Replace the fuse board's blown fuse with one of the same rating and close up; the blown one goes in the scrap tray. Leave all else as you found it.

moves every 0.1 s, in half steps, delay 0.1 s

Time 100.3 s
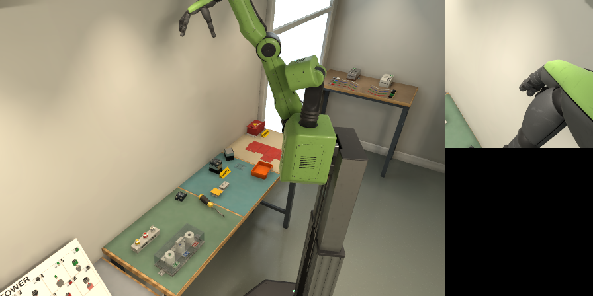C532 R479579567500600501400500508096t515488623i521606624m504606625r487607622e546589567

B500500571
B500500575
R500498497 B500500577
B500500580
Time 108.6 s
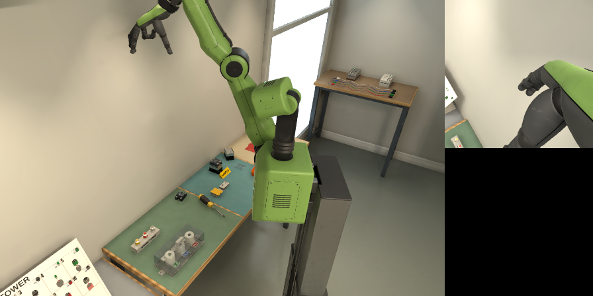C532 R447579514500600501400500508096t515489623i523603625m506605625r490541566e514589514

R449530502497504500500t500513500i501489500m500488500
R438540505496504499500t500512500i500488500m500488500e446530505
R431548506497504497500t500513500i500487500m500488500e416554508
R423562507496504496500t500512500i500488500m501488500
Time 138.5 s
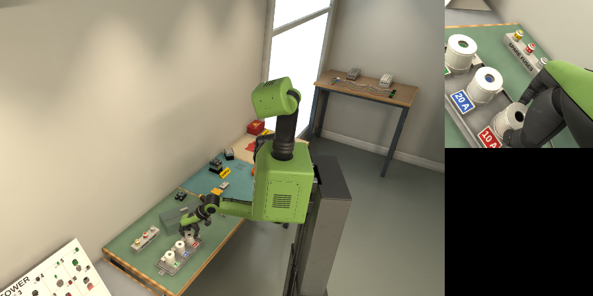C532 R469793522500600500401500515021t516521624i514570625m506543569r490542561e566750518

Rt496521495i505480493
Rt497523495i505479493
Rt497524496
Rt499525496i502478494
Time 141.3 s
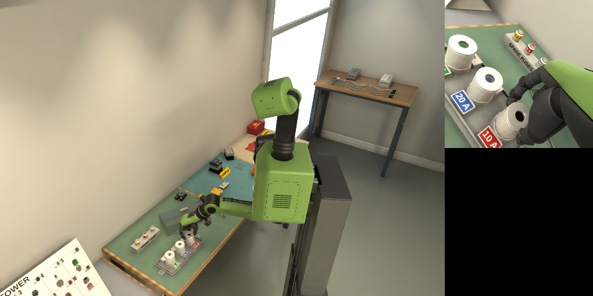C532 R469793522500600500401500516012t498527624i532564626m506544569r490542561e566750518

Rt501496500i500505500
Rt509492500i491508500
Rt517491500i483508500
Rt519493500i482505500
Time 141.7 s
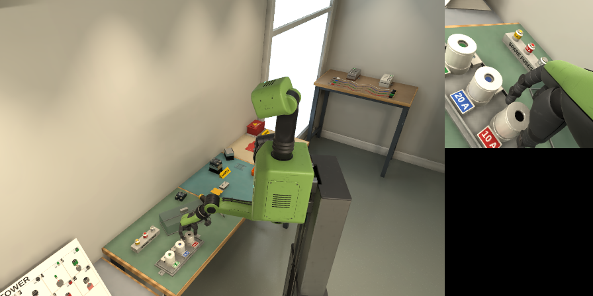C532 R469793522500600500401500515019t499523625i532570626m506544569r490542561e566750518

Rt513500499i489499499
Rt506511498i497489498
Rt502519496i502481496
Rt501521496i503479496
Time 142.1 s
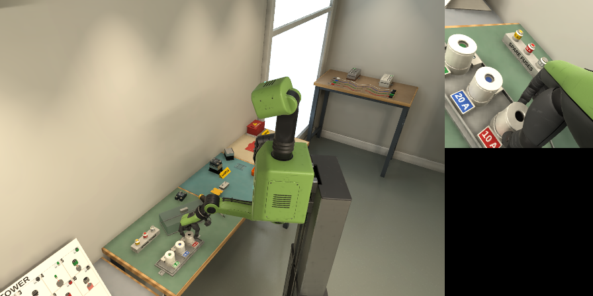C532 R469793522500600500401500515024t517519624i515572625m506544569r490542561e566750518

Rt496519496i503480495
Rt495520496i504480495
Rt495521495i505480494
Rt496522495i505479493
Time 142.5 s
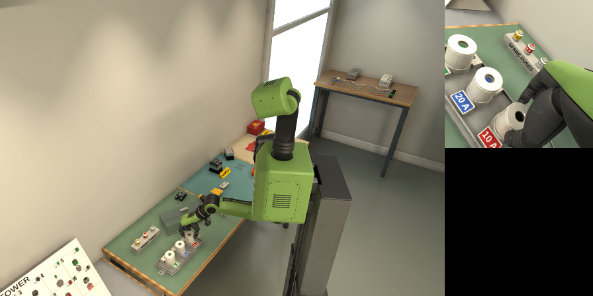C532 R469793522500600500401500516021t513521624i517570626m506544569r490542561e566750518

Rt497523495i504479493
Rt498524496i502479494
Rt500525497i500479494
Rt503524497i498479494
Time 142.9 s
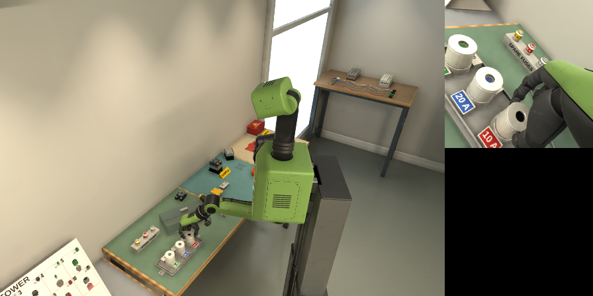C532 R469793522500600500401500516016t503524624i527567625m506544569r490542561e566750518

Rt505523497i496479494
Rt497500500i504499500
Rt496497500i504503500
Rt498495500i501505500
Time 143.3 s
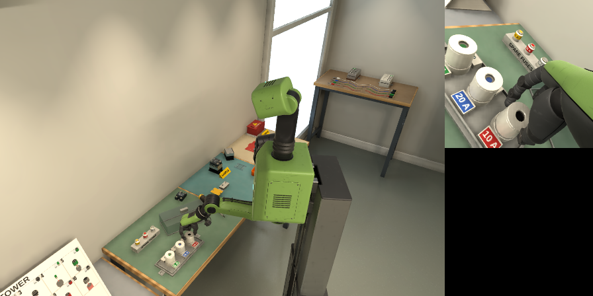C532 R469793522500600500401500516012t497527624i534564625m506544569r490542561e566750518

Rt505493500i494507500
Rt514491500i486508500
Rt520493500i482507500
Rt516497500i486502500
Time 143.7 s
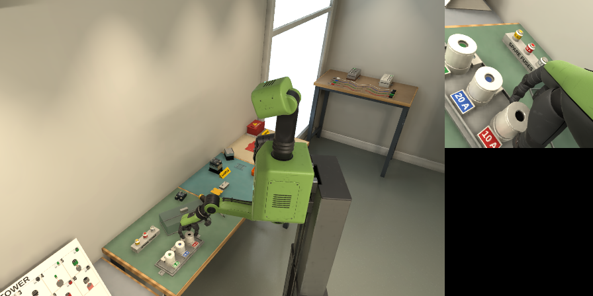C532 R469793522500600500401500516024t505519624i524573625m506544569r490542561e566750518

Rt509506499i494493499
Rt503516497i500483497
Rt501521496i503479496
Rt496520496i503480495
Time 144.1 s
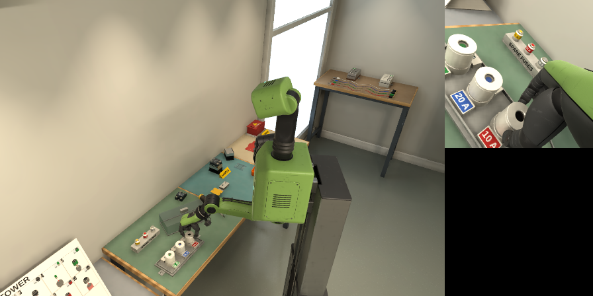C532 R469793522500600500401500515022t517520624i515571625m506544569r490542561e566750518

hold
Rt496520495i504480494
Rt496521496i505479494
Rt495523496i505479494
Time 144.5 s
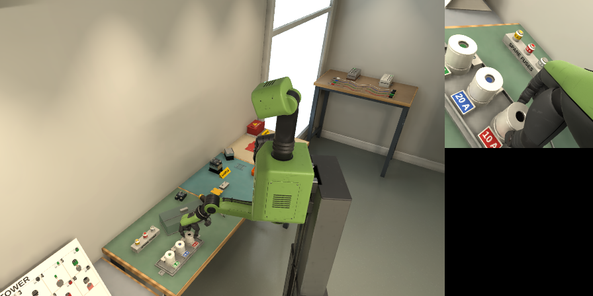C532 R469793522500600500401500516021t513521624i517570625m506544569r490542561e566750518

Rt497524496i504478494
Rt498525496i502478493
Rt500525496i499478493
Rt503524497i496479494
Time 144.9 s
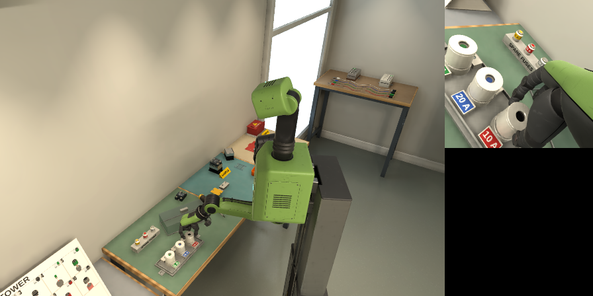C532 R469793522500600500401500516016t502525624i529567625m506544569r490542561e566750518

Rt496502500i504498500
Rt495499500i504501500
Rt496498500i503502500
Rt502495500i498505500
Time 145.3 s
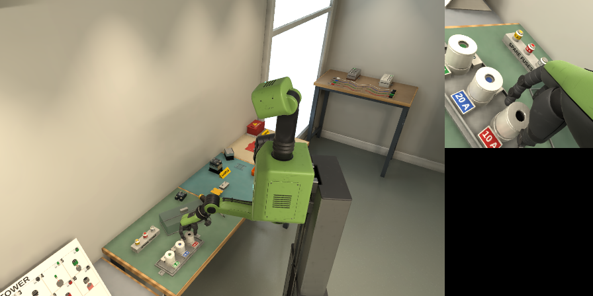C532 R469793522500600500401500516014t496526624i534566625m506544569r490542561e566750518

Rt511492500i489508500
Rt519492500i483508500
Rt518494500i483505500
Rt511502499i490497499
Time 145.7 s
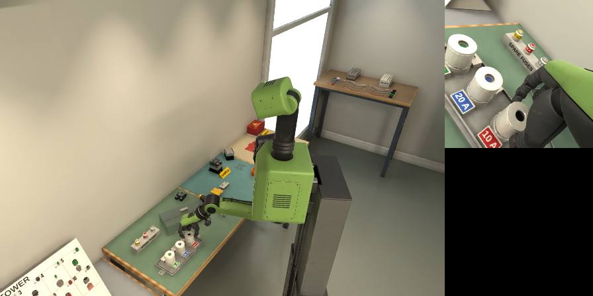C532 R469793522500600500401500516026t510518625i521574626m506544569r490542561e566750518

Rt505512498i498487498
Rt501520496i502480496
Rt496519496i503480495
Rt496519496
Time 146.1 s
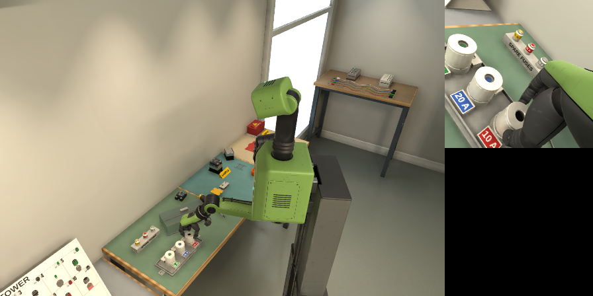C532 R469793522500600500401500515021t517521624i514570625m506544569r490542561e566750518

Rt496519496i504480495
Rt496520495i505480494
Rt496522495i506480494
Rt496523496i505479494
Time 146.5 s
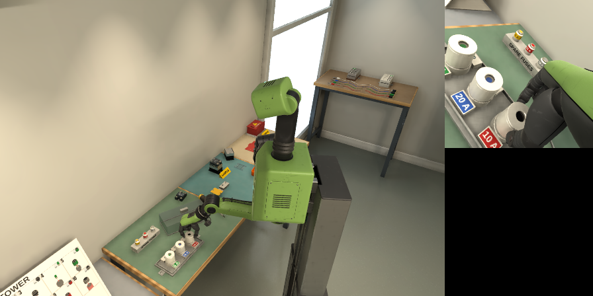C532 R469793522500600500401500516021t511521624i518570625m506544569r490542561e566750518

Rt498524496i503479494
Rt500525497i500478494
hold
Rt496503500i504497500
